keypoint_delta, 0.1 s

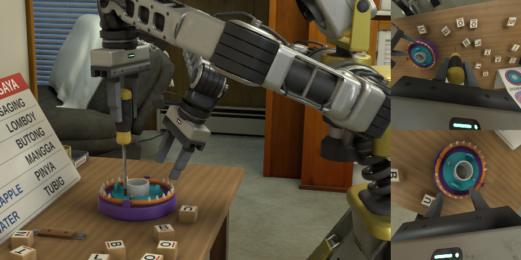R -56 421 1329, -41 91 8, -48 -28 83, 60. L -128 262 1140, 3 100 -2, -55 1 -83, 31. Base. Camera 522, 0 25 97, 100 -1 0

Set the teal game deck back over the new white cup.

R541513492435470510492486503 L500499519507500508491500495 B500500500
